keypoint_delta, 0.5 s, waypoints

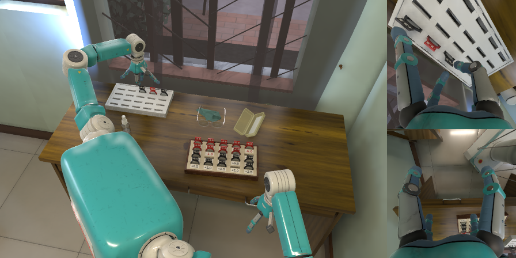R 239 1016 519, 0 100 0, -53 0 85, 126, tips 0 -73 123, 72 0 123, 0 72 123, -72 0 123. L -255 1093 1285, -1 100 0, -19 -1 -98, 17, tips 0 15 123, 91 0 113, 0 -15 123, -93 0 111. Base. Camera 1197, 0 75 67, 100 0 0

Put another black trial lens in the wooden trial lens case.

R500500500500500500501500500i500500500 L502534509503501511498501487t500493500i504500496m500506500r498500498 B500500500
